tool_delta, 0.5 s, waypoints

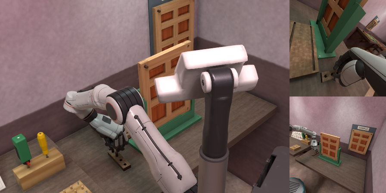R -192 1058 1207, 0 100 0, 100 0 -8, 14, tips 21 49 177, 34 84 178, 9 84 178, -14 57 94, -30 56 84. Base. Camera 1133, -3 55 83, 100 5 0

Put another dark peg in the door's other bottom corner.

R498502527500500499499t500500500i500500500m500501501r500500500l500500501 B500500500
